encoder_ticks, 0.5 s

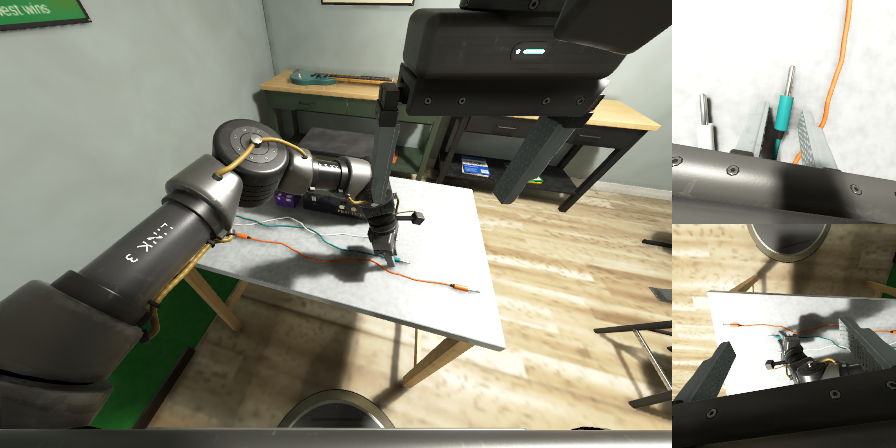R joints 158 19 -97 118 -66 64 -161, 300 -101 422, 0 0 -100, 0 100 0, 110. L joints 97 -16 -119 66 -43 25 -106, 509 -163 15, -11 -33 -94, -95 32 0, 32. Torso joints 674. Base. Camera 130 0 551, 69 0 -72, 0 -100 0
3847,2267,941,3387,1297,2772,216,110,3151,1868,694,2802,1554,2334,838,32,674,0,0,2048

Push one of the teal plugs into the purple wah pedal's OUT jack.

3817,2299,932,3410,1283,2733,335,70,3152,1868,693,2800,1553,2337,837,0,674,0,0,2048
